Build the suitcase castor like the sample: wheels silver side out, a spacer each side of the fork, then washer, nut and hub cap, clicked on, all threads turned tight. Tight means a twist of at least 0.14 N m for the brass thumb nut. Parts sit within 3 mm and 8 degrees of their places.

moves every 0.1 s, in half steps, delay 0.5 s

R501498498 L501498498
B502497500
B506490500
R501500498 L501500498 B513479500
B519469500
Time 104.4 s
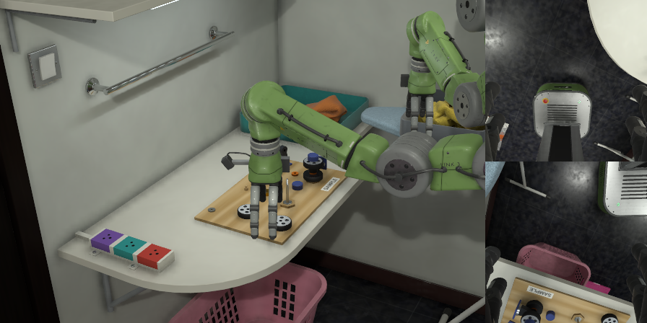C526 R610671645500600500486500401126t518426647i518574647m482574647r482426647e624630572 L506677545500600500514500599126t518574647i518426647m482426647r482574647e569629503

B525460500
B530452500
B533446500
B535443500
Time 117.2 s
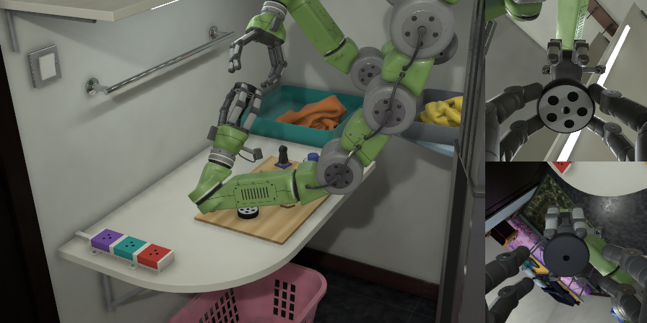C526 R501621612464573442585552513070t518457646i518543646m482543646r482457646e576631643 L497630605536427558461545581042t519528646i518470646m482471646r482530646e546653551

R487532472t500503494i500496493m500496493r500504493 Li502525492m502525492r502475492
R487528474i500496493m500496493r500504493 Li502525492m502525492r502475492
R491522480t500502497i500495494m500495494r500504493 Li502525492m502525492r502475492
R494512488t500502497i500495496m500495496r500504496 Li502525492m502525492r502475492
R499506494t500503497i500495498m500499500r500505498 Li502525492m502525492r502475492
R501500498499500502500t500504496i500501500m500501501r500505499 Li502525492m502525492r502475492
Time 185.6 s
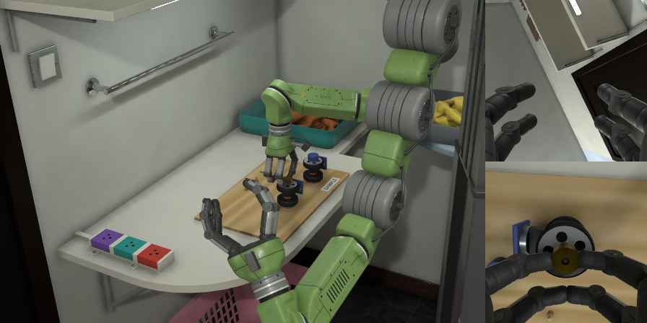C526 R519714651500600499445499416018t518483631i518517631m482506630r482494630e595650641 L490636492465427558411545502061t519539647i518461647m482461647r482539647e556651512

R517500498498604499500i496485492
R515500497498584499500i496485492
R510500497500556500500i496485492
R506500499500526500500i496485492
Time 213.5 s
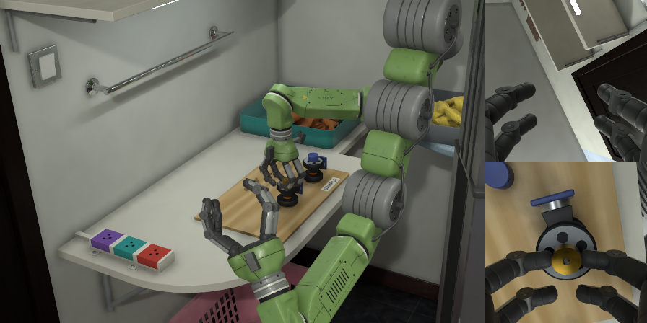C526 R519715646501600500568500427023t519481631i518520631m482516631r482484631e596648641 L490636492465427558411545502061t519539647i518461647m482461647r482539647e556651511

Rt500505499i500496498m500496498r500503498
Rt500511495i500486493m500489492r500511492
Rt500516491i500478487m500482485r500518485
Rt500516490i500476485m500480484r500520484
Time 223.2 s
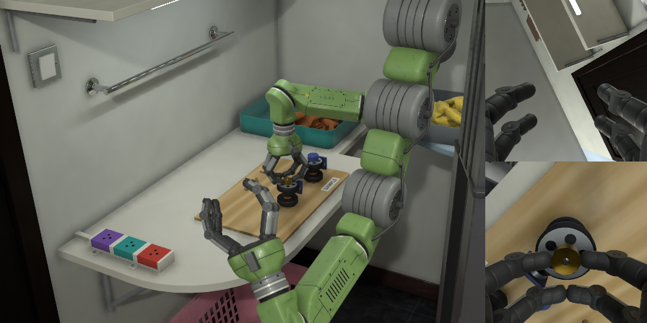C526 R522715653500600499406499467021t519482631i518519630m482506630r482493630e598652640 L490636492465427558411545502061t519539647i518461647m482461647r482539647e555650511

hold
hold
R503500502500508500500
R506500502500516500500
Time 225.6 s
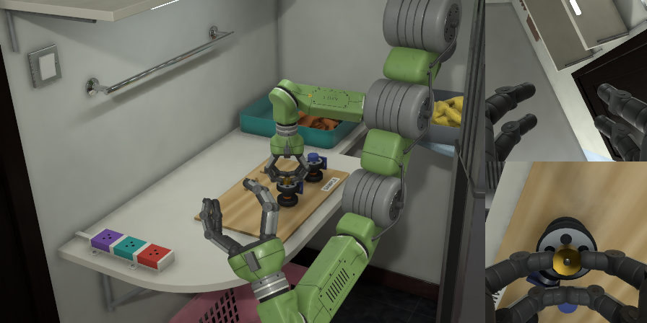C526 R523715654499600499400499504019t519484631i518519631m482505630r482494630e600653640 L490636492465427558411545502061t519539647i518461647m482461647r482539647e555650511

R503500502t500508496i500486494m500488493r500512493
R503498502t500499500i500499500m500499500r500501500
Ri500501500m500501500r500499500
R502496501t500499500i500501500m500501500
R502484501500500500500t500499499i500501499m500501499r500499499
R501474506500494500500t500498499i500502499m500502499r500498499
R499476524500478500500t500492501i500508500m500512500r500488500
R498490544500464500500t500488501i500513503m500520501r500481501
R496504560500452500500t500487502i500514507m500521501r500479501
R496516566500442500500t500494499i500508504
R495520565500438500500i500502500
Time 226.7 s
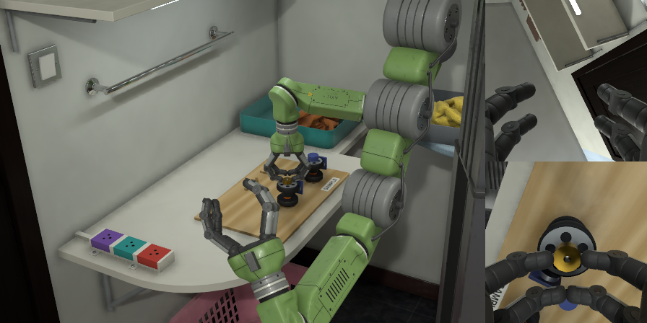C526 R523713654500600500400500503022t519482631i518521630m482507630r482492630e600652640 L490636492465427558411545502061t519539647i518461647m482461647r482539647e555650511

R494520562502438501500i500498496m500503500
R497520559502444501500i500497495
R499522553502450501500i500498497
R497528539502458501500
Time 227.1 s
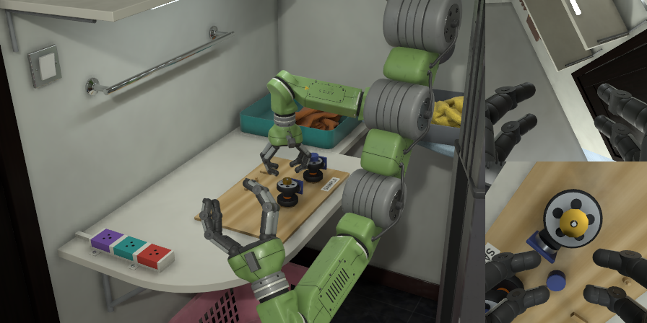C526 R523711663500600499403500476049t519469632i518534635m482526630r482473631e597652640 L490636492465427558411545502061t519539647i518461647m482461647r482539647e555650511

R500536526502466501500
R500534513500478500500
R501526506502486501500
R503514500
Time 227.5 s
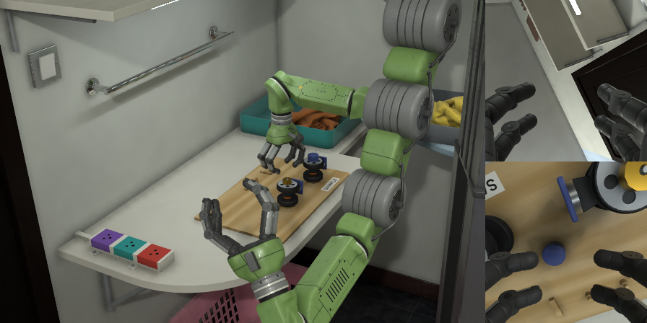C526 R521716676500600499422499438047t519469630i518532631m482531630r482469631e591651642 L490636492465427558411545502061t519539647i518461647m482461647r482539647e555650511

R503504500
hold
hold
R502510501t500501500i500497500m500497500r500503500
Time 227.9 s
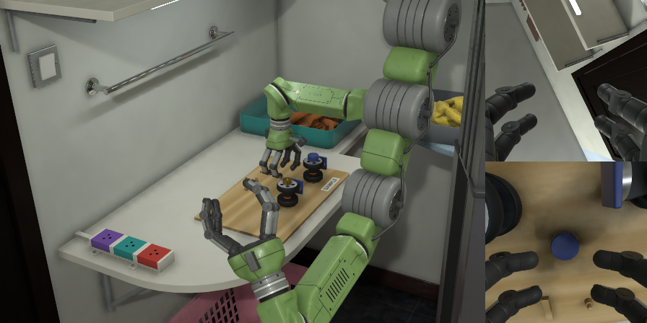C526 R520723680500600499437499422047t519469630i518532631m482531630r482469631e588652644 L490635492465427558411545502061t519539647i518461647m482461647r482539647e555650511

R500522500t500504500i500495500m500495500r500505500
R500528500500500497500i500495500r500505500
R500526500t500506500i500495500m500495500r500505500
R503522500i500495500m500495500r500505500
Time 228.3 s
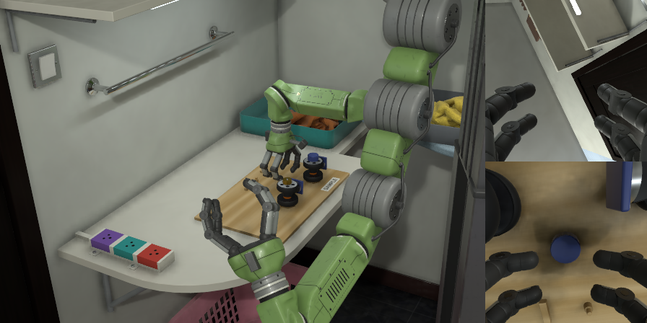C526 R521724680499600500438499421047t519469630i518532631m482531630r482469631e588653644 L490635492465427558411545502061t519539647i518461647m482461647r482539647e555650511

R503516500i500495500m500495500r500505500
Rt500502500i500495500m500495500r500505500
Rt500502500i500495500m500495500r500505500
Rt500497500i500501500m500495500r500505500
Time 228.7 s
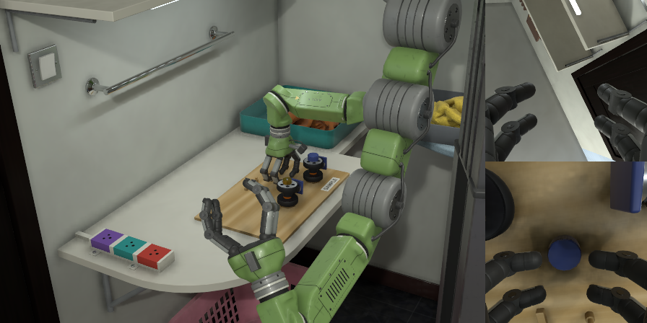C526 R520728680501600500438500421039t519472630i518527631m482527630r482473631e588653645 L490635492465427558411545502061t519539647i518461647m482461647r482539647e555650511

Ri500501500m500495500r500505500
Rm500495500r500505500
Rm500495500r500505500
R502500501m500495500r500505500
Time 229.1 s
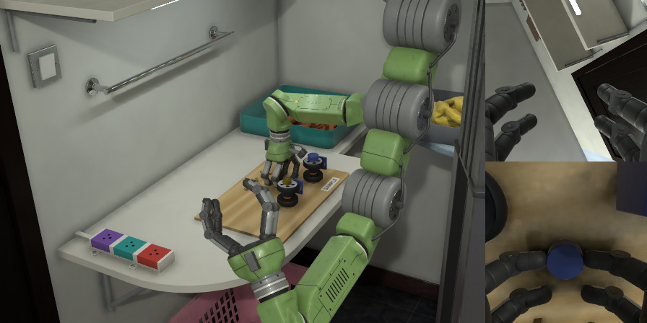C526 R520731680501600500438500421030t519476631i518522631m482520630r482480631e587654645 L490635492465427558411545502061t519539647i518461647m482461647r482539647e555650511

Rm500495500r500505500
Rm500495500r500505500
Rm500495500r500505500
Rm500495500r500505500
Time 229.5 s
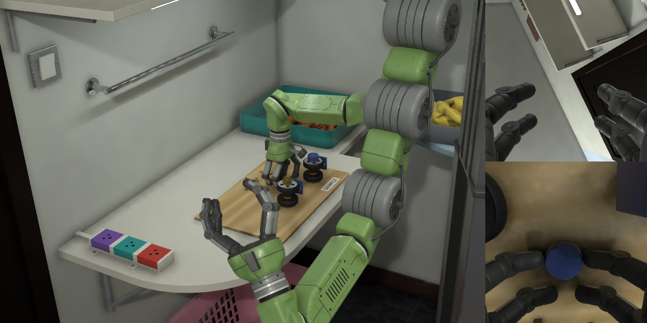C526 R520731680501600500438500421034t519473631i518523631m482514630r482485631e587654645 L490636492465427558411545502061t519539647i518461647m482461647r482539647e555650511

Rt500505500i500499500m500499500r500501500
Rt500512497i500489495m500492494r500508494
Rt500507500i500497500m500497500r500503500
Rt499507498i500493497m500494497r500506497
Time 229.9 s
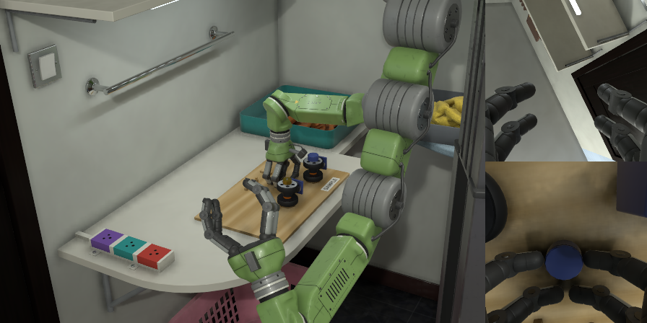C526 R520731680501600500438500421034t519473631i518523631m482508630r482491631e587654645 L490635492465427558411545502061t519539647i518461647m482461647r482539647e555650511

R502498501t499512494i500483491m500486491r500514491
R502486501t500517491i500475485m500478483r500522483
R502470501t500517491i500474485r500522483
R501448496t500518490i500473484m500478483r500523483
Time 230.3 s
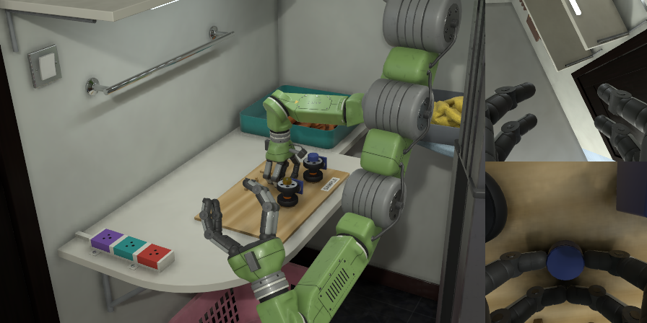C526 R520731680501600500438500421028t519478630i518522631m482506629r482494629e587654645 L490635492465427558411545502061t519539647i518461647m482461647r482539647e555650511

R498434486
R494434459e512482492 Le500502500
R488442434500500500500
R485452422
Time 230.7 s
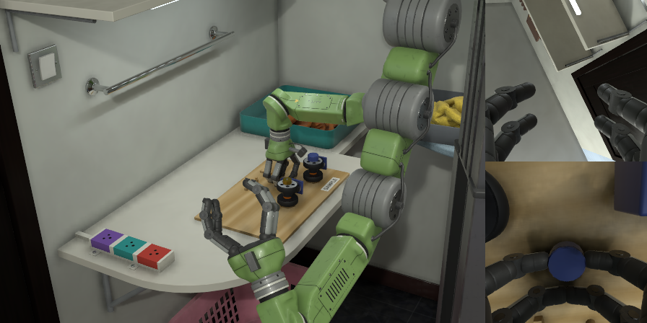C526 R520729680501600500438500421026t518480630i518522630m482505629r482495630e587653645 L490636492465427558411545502061t519539647i518461647m482461647r482539647e555650511

R486460425
R490470436
R493476448
R495486465
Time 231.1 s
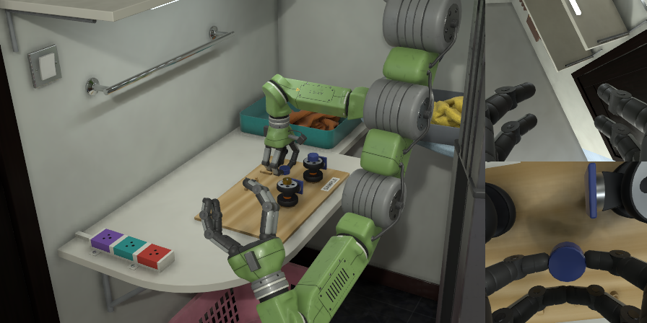C526 R519717674500600500438500421027t517480630i518522630m482505629r482495630e589651643 L490635492465427558411545502061t519539647i518461647m482461647r482539647e556650511

R496492476
R499498489i499473485
hold
Ri499473484
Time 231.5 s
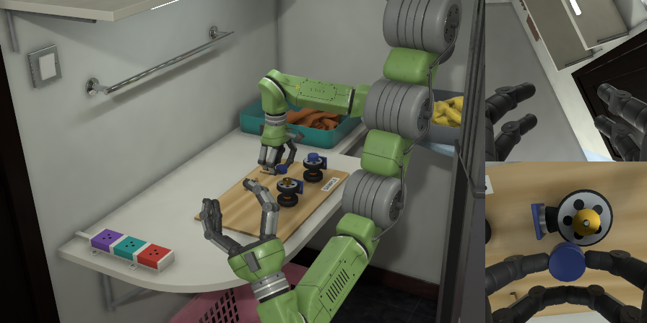C526 R517709659500600501438501421027t517480630i518522630m482505629r482495630e591649642 L490636492465427558411545502061t519539647i518461647m482461647r482539647e556650511

Ri499473484
R504500501i499473484
R511500496498500499500i498473484
R519502492495500496500i498473484
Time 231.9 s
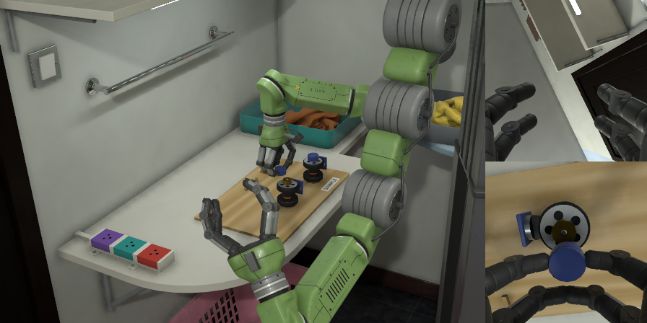C526 R516708654501600500438500421026t517480630i518523631m482505629r482495630e591649641 L490636492465427558411545502061t519539647i518461647m482461647r482539647e556650511

R523508490494500495500i498473484
R521514489494500495500i498473484
R515516494i498473484
R506516499498500499500i498473484
R502516501i498473484
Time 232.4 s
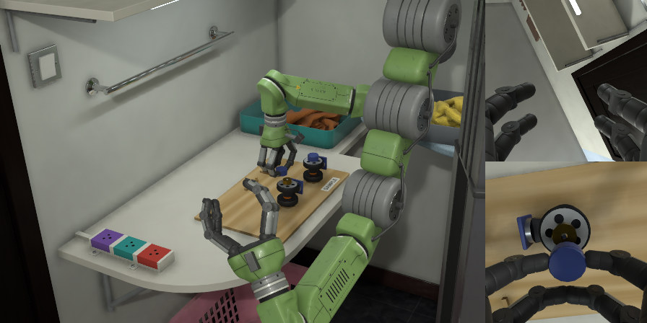C526 R517708654501600499438500421026t517480630i518523631m482505629r482495630e592649641 L490636492465427558411545502061t519539647i518461647m482461647r482539647e556650511

R502516501i498473484
R502514501i498473484
R503512502i497473484
R503512502i497473484
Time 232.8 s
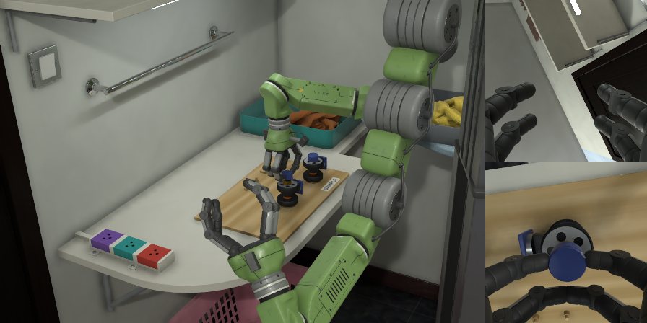C526 R520711652504600496438499421026t517480630i518523631m482505629r482495630e594649641 L490636492465427558411545502061t519539647i518461647m482461647r482539647e556650511

R504514501i497473485
R504518501i497473485
R506522502i497473486
R506524502i497473486
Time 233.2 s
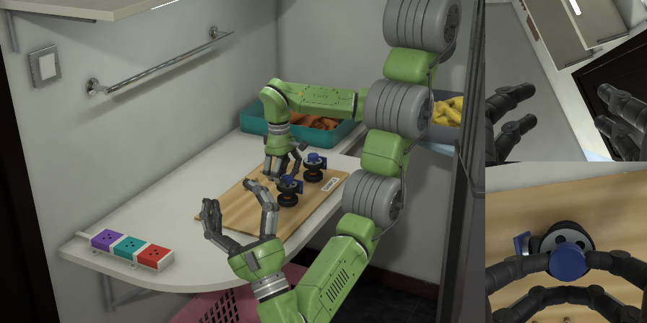C526 R520714652504600496438499421027t517480630i518523631m482505629r482495630e593650641 L490636492465427558411545502061t519539647i518461647m482461647r482539647e556650511

R507526501
R507526501
hold
hold
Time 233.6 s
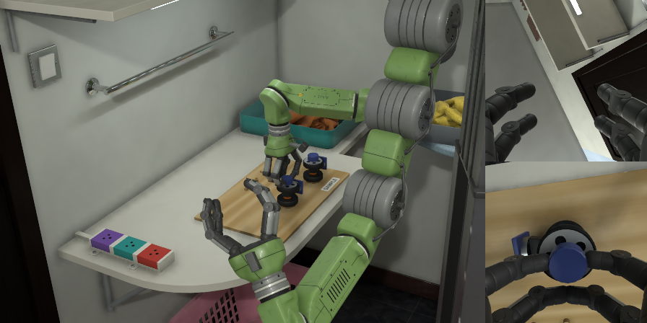C526 R520715652504600496438499421027t517480629i518523630m482505629r482495630e593651641 L490635492465427558411545502061t519539647i518461647m482461647r482539647e556650511

R504510501t500509497i500485495m500488493r500512493
R503498502t500500501i500499501m500499500r500501500
R502494501t500499499i500500501m500501500r500499500
R502490501t500498499i500501500r500499499
R502480501t500498499i500502500m500501499r500499499
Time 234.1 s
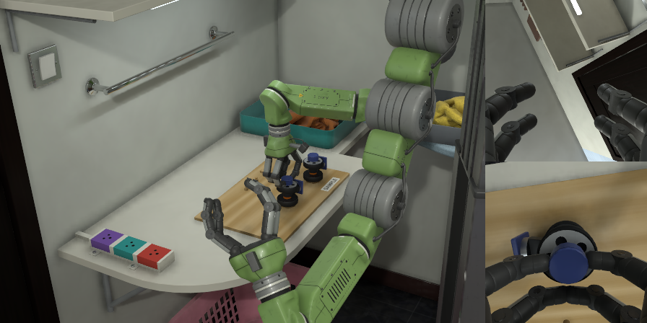C526 R520715652504600495438499421027t518480628i518524629m482505629r482495630e593651641 L490635492465427558411545502061t519539647i518461647m482461647r482539647e556650511

R503466502t500498499i500503499m500502499r500498499
R504444501t500492501i500508501m500512500r500488500
R506426499t500489504i500511506m500522500r500479500
R512414494t501493503i500508505m500520501r500481501
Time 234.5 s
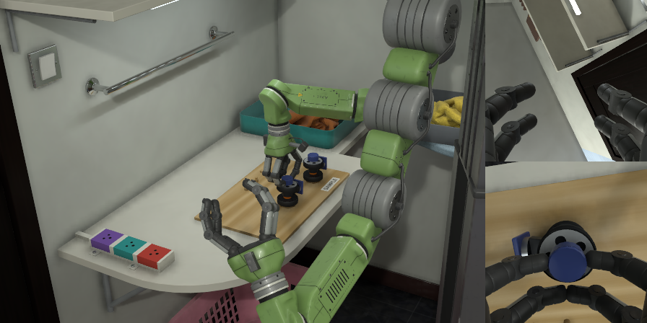C526 R520714652505600496438499421030t517478629i518524631m482507630r482493631e593651641 L489636492464427558411545502061t519539647i518461647m482461647r482539647e556650511

R526416487t501498502i500502501
R535428482t501502500i500498496
R539446480i500496496
R533464480t500502499i500496497r500499500
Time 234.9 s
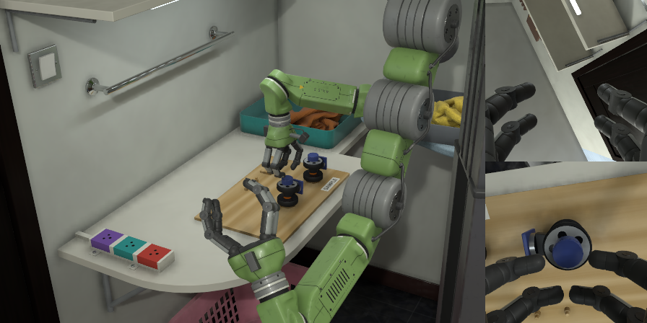C526 R520703652504600496438499421045t517470630i518532632m482517630r482483630e594648641 L490635492465427558411545502061t519539647i518461647m482461647r482539647e556650511

R527478485
R515488494
R506496499
hold
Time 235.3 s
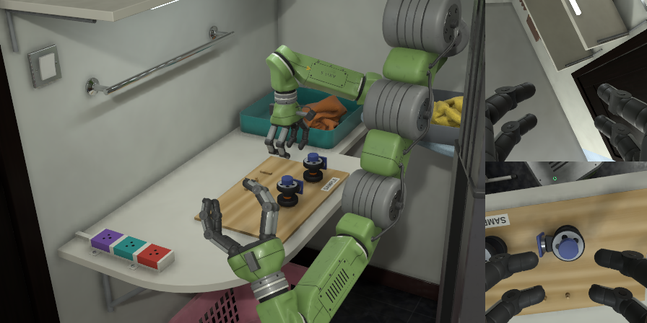C526 R525689649503600496438499421048t518469631i518533632m482529631r482471631e597644640 L490635492465427558411545502061t519539647i518461647m482461647r482539647e556650511

hold
hold
hold
hold
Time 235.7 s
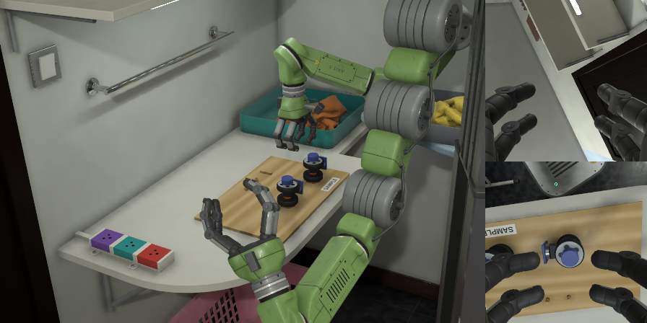C526 R530685646504600496438499421044t518470631i518530630m482530631r482471631e602641640 L490635492465427558411545502061t519539647i518461647m482461647r482539647e555650511

hold
hold
hold
hold
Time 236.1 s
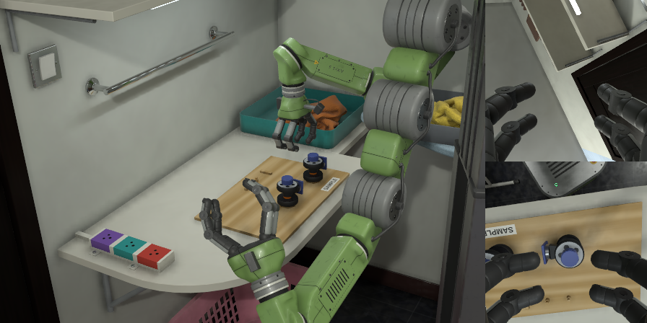C526 R530685646504600496438499421044t518470631i518530630m482530631r482471631e601641640 L490636492465427558411545502061t519539647i518461647m482461647r482539647e555650511

hold
hold
hold
hold
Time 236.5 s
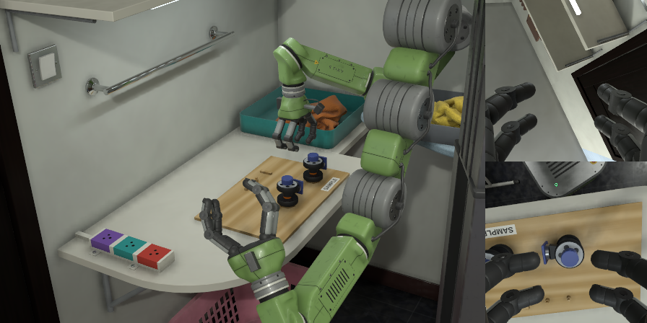C526 R530685646504600496438499421044t518470631i518530630m482530631r482471631e601641640 L490636492465427558411545502061t519539647i518461647m482461647r482539647e555650511

done
